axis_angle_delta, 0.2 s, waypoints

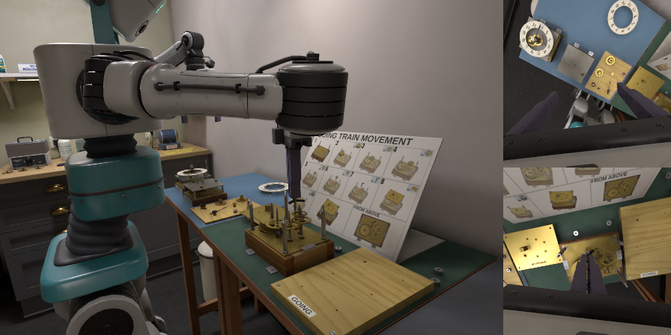R 410 -223 142, 0 0 -100, -34 -94 0, 3. L 353 239 317, 0 0 -100, 61 -79 0, 128. Base. Camera 1 -772 357, 46 86 -21, 87 -49 -7

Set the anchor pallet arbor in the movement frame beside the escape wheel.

right position: 0.0 0.0 -0.2; rotation: -0.16 -0.02 0.99 0.1; gripper: 0.0
left position: 0.0 0.0 0.0
